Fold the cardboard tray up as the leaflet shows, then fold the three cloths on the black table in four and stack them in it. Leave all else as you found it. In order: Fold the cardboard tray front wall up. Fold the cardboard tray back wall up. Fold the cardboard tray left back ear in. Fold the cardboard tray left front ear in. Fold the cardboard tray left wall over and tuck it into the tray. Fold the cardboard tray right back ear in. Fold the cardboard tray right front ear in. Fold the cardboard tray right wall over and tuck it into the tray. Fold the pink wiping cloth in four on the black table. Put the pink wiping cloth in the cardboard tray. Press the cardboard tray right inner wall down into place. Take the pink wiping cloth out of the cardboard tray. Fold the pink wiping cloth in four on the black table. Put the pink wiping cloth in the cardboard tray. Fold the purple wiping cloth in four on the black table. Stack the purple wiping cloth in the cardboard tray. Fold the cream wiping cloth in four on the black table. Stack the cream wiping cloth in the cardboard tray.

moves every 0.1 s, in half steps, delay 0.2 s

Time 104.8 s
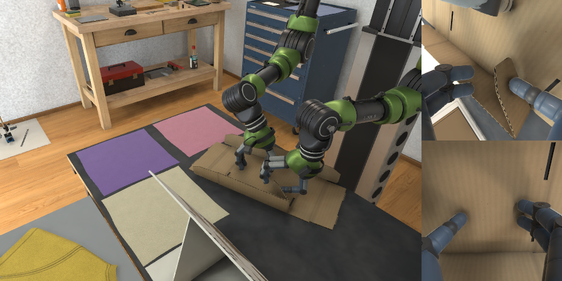C535 R531650427499600500411500547064t500459646i512540646m488540646e568580503 L539644402443581514579559481039t500529630i512473630m488473630e636585430

L529500498
L538500495
L545500488
L545500482
L544502476
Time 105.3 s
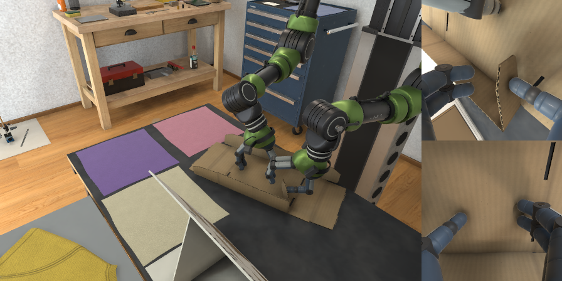C535 R531650427499600500411500547064t500459646i512540647m488540646e568580503 L544644401443581514579559481039t500529630i512473630m488473630e640586432

L542500470500498500500
Ri500501501 L553492475500490500500
L560482485500480500500
L566474506499472498500
L563470527499470498500
